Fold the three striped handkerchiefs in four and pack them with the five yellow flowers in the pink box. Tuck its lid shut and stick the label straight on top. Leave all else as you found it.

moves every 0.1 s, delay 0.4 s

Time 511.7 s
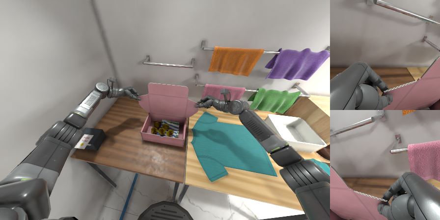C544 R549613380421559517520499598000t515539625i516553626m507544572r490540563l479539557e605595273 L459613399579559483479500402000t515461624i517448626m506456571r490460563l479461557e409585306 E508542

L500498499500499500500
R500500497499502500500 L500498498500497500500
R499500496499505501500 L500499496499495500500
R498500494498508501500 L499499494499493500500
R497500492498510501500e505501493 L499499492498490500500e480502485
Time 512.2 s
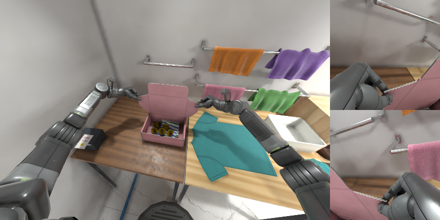C544 R549613380421559517520499598000t515539625i516553626m507544567r490540560l479540554e605595273 L459613399579559483479500402000t515462625i517448626m506456566r490459560l479460554e409586306 E508542

R497500491497511501500 L499499491498488500500e477500484
R496500491497511501500 L499499490497488500500
R495500491497512501500 L500499489497488499500
R495500491498512501500 L501499489498488499500
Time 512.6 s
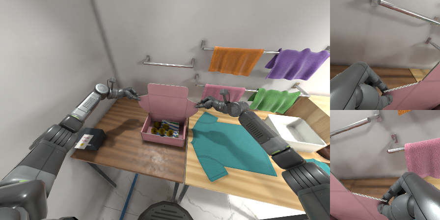C544 R549613379422559522528502596000t515539625i516553626m507544566r490541559l478540554e606595272 L459613398580559488487499401000t515462625i517448626m506456566r490459560l479460554e405587303 E508542

R494500490498512502500 L503499489498488499500
R493500490498512502500 L504499489497488500500
R492500491498512502500 L505499489497488499500
R491499492498512502500t503507498r500501500 L507498489498488499500t504494498m500499500r500499499
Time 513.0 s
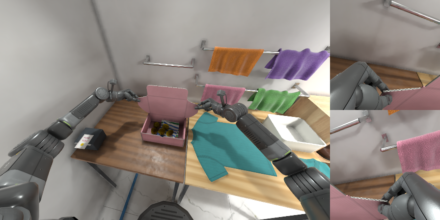C544 R548613377425559532543505590000t514540625i516553626m507544566r490541559l478540554e607597269 L458613395581559500504495400000t514461624i516448626m506456566r490459560l479460554e396587297 E508542

R491500492498512502500 L507499489498488499500
R490499492498512502500 L508499490498488499500
R491499493499512502500 L507499490497488498500
R490499494499511502500 L508499491498489498500
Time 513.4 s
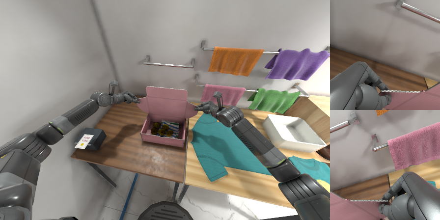C544 R547613374430558542557509582000t513540624i516553626m507544566r490541559l478540554e604603266 L458613392580558512520491402000t513461624i516448626m506456566r490459560l479460554e390584292 E508542

R491499495499509502500t505506498e488507503 L507499493498491499500
R492499496499506502500e491504504 L507499495499494499500
L506499497
hold
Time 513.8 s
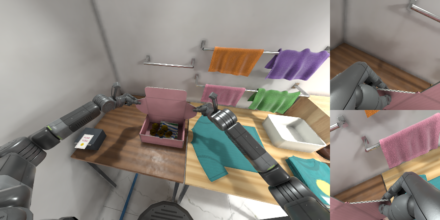C544 R545613371437557553570512570000t513541624i516554626m507544566r490541559l478540553e599608265 L460613389579557523536488408000t513460624i516447626m506455566r490458559l479460553e387585289 E508542

hold
hold
Rt506507498i502490496 Lt506493499i501510497
Rt507512496i503485494m500500499r500501499 Lt507489497i503514495m500500499
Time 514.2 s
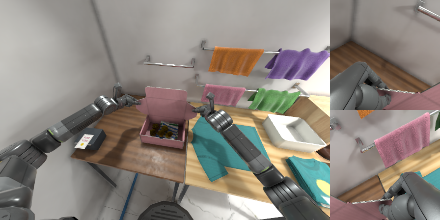C544 R544613371441557557575514564000t513541624i516554626m507544566r490541559l478540553e596610266 L460613388577557528543486411000t513460624i516447626m506455566r490458559l479460553e387587288 E508542

Rt507514496i503482493m500501498r500501498l500501499 Lt507486496i503517494m500500498r499499498l500499499
Rt507512496m500501498l500501498 Lt507486495l500499498
Rm500501498r500501498 Lm500500498
Ri503482493 Lt507486495r500499499
hold
